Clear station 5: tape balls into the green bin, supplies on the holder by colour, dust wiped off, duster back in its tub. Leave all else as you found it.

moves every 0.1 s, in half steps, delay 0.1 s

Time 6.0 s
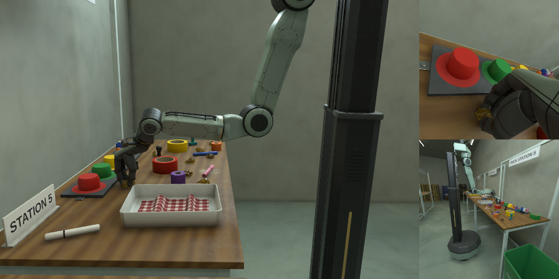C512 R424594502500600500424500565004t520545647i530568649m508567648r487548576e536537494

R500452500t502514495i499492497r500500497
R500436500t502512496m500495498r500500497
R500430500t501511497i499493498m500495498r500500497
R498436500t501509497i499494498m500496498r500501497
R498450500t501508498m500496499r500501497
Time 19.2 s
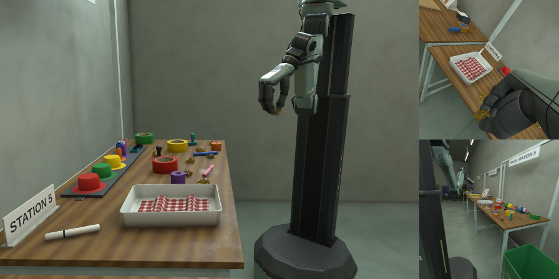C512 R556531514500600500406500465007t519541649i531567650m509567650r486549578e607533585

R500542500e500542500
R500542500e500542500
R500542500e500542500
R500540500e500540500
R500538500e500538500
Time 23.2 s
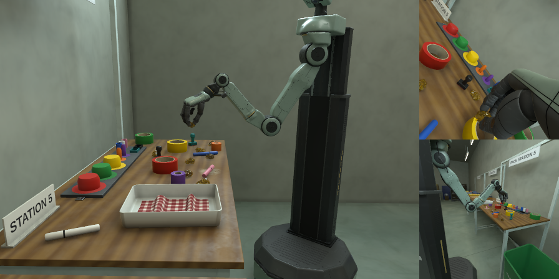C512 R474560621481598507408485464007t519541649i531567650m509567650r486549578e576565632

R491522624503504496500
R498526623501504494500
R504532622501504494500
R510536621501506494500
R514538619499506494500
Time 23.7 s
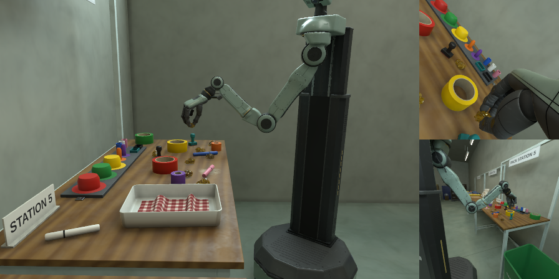C512 R473568656486599509406489467007t519541649i531567650m509567650r486549578e576563646

R519542616499506494500
R523546615499506494500
R528550611497506493500
R532554610497508493500
R536560607497508493500
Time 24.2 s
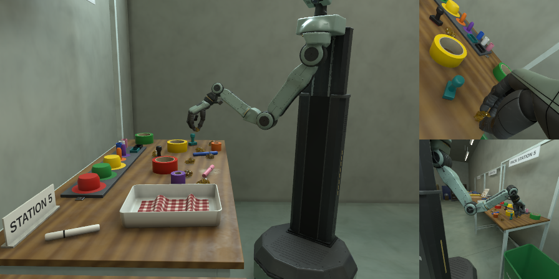C512 R479580689492599507404495472007t519541649i531567650m509567650r486549578e579562659

R539562601497508495500
R542566599497508495500
R544570596497508495500
R542578585497508495500
R536586572496508497500
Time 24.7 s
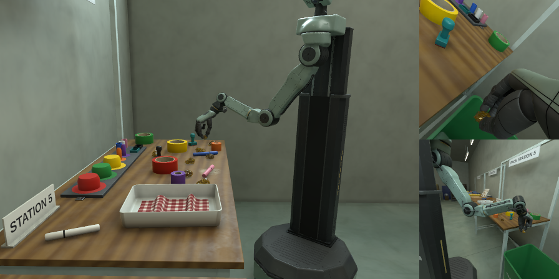C512 R491599717498600503402499480007t519541649i531567650m509567650r486549578e583560671

R525592550498506498500
R514594528
R504596511
R500596502
R498588498
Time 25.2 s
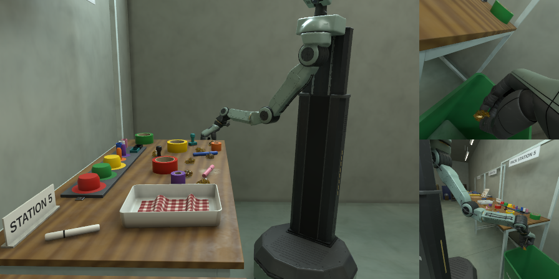C512 R497625730500600500401500483007t519541649i531567650m509567650r486549578e585557677

R498572498
R498540498
hold
R498500498
R500500498500500500500
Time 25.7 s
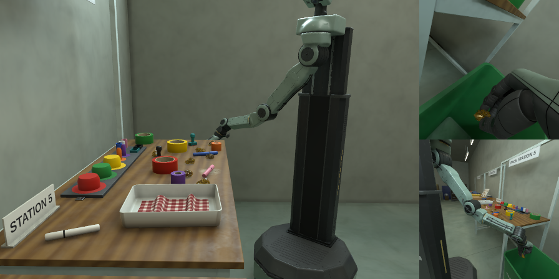C512 R497640730500600500401500484007t519541649i531567650m509567650r486549578e582554680

hold
hold
R498498500
R498496500t500498500i500503500m500504500r500500501
Rt500490500i500513500m500513500
Rt500484499i500520500m500516499
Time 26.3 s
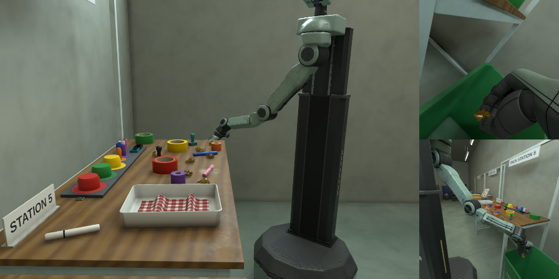C512 R497640729500600500401500484008t519541649i531568650m509568650r486549579e582554680

Rm500516500
hold
hold
hold
hold
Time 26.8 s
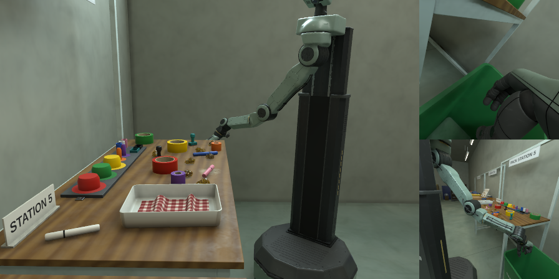C512 R497640729500600500401500484043t519525648i531588651m509587650r486549579e582554680

hold
hold
hold
hold
hold
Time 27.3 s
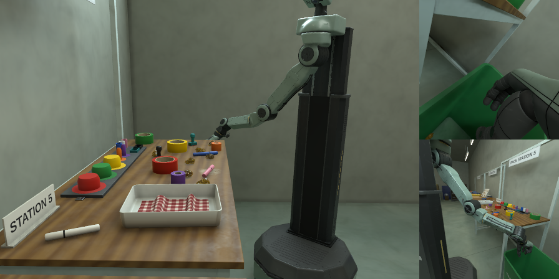C512 R497640729500600500401500484043t519525648i531588651m509587650r486549579e582554680

hold
hold
R501478492500504500500t501498500i500502499m500502500
R503456482500506500500t501494500i500505499m500506500
R504446476500508500500
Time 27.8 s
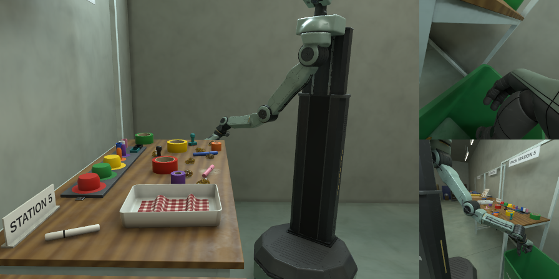C512 R497636728500600500401500485045t519524648i531589650m509588650r486549579e583556678

R504440474500510500500
R502434472498510500500
R503430470498510500500
R503418466498512500500
R504406462500514500500
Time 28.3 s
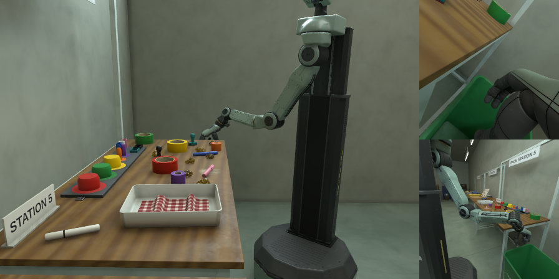C512 R498618721500600500400500495055t520519648i531593650m509593650r486549579e590564668

R505398456500514498500
R504394450498516498500
R502394446498520500500
R506400436498524500500
R508414422498528498500
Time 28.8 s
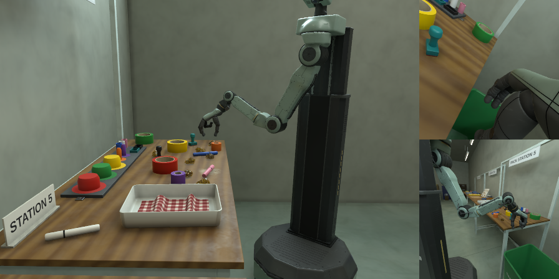C512 R499589707499600501401499512055t520519648i531593650m509593650r486549579e592568660

R508426408498532498500
R508446396498536498500
R509462388498540500500
R509476386498540500500
R509486390498540498500
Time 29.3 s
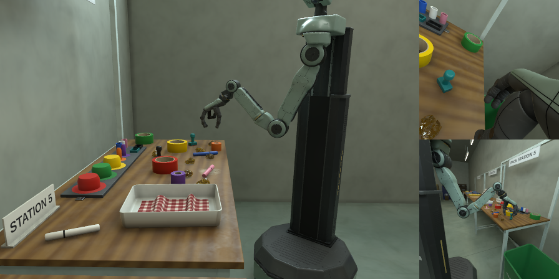C512 R501573680499600500411499545055t520519648i531593650m509593650r486549579e592571647

R508498406498534498500
R505512428500524500500
R502516458500514500500
R500506484498506498500
hold
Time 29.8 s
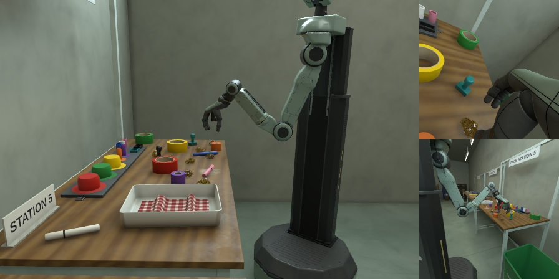C512 R503574661499600501424499565055t520519648i531593650m509593650r486549579e594573636

R500500500
hold
R500518500
R498544500t500501500
R498564500t500505500i500497500m500496500
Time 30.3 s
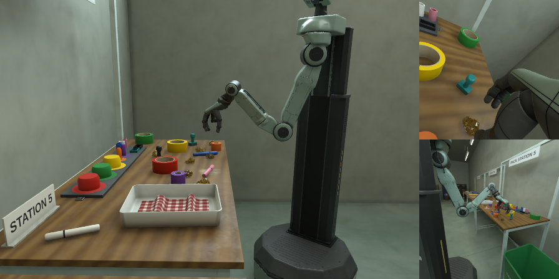C512 R503577661500600500424500565055t520519648i531593650m509593650r486549579e595573636

R500572500t500508500i500493500m500492500
R500564500t500510500i500490500m500490500
R500552500t500510500i500489500m500489500
R500534498t500509500i500489500m500489500
Rt500509500i500489500m500489500
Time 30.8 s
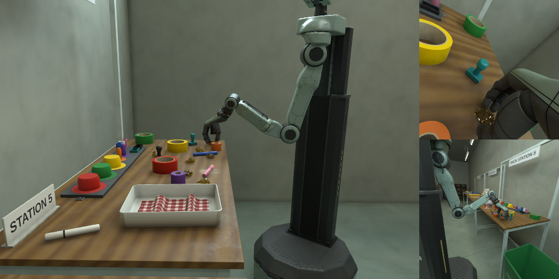C512 R503594661501600500424501565031t520531648i531581650m509581650r486549579e604576635

Rt499509500i500489500m500489499
Rt499510500i500495500m499494499
Rt500501500i500495500m499494499
Rt501511496i499494498m499492497r500500499
Rt502522492i498488496m499487495r500500496
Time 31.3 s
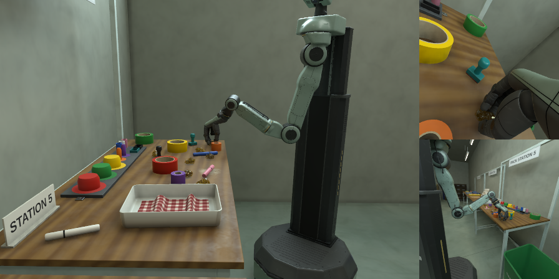C512 R502594660500600500424500565017t519536649i531571650m508572650r486549579e605576635

Rt503527491i497488495m499487494
Rt502522493i498490497r500500496
Rt502517494r500500497
R500486500m500491496r500500497
R500462502t501514495i499493497m500492497r500501497
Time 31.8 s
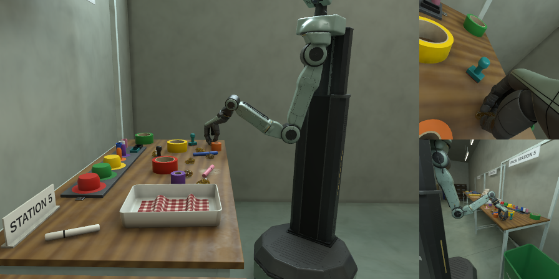C512 R503594660500600500424500565002t520546647i530566649m507567649r486549574e605576635

R500440502t501512497i499494498r500501497
R500430500t501510497m500493498r500501497
R500434500t501508498i499495499m500494498r500501497
R498444500t500507498i499496499
R500464500t500505499m500495499r500501498
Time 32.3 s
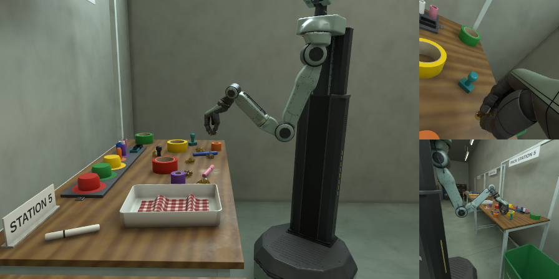C512 R503578661500600500424500565002t520545648i531565649m508567650r486550569e597574636

R500484500t500503499i499498499m500496499r500501499
R500496500t500503499i500498500m500497499r500500501
Rt500502500i500499500r500499503
Rt500502500i500499500m499498499r500499504
Rt500502500r500499504
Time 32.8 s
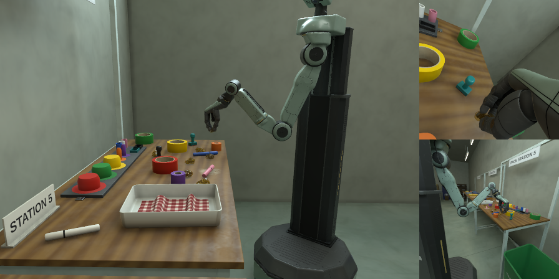C512 R503574661500600500424500565005t520542649i531565650m509566650r486550570e594573636

Rr500499504
R493500521500498500500t500502499r500499504
R482502554500494500500r500499504
R473504587500494500500
R465508608500492500500r500500502
